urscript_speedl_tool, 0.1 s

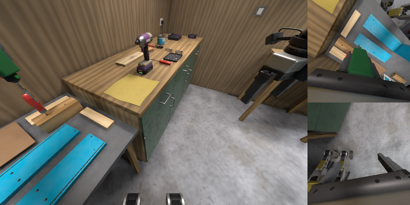R 330 202 239, 0 100 0, 97 0 26, 110. L -414 105 266, -2 100 -1, -6 -1 -100, 42. Base. Head 0 44. Camera 463, 0 70 72, 100 0 0

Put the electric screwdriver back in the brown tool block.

speedl(in_tool([0.000, 0.000, 0.000, 0.00, 0.00, 0.00]), a=5) # right
rq_move(0) # right
speedl(in_tool([-0.140, -0.196, 0.136, 0.01, -0.03, 1.07]), a=5) # left
rq_move(180) # left
set_base([0.000, 0.000, 0.00])
set_head([0.00, 0.00])
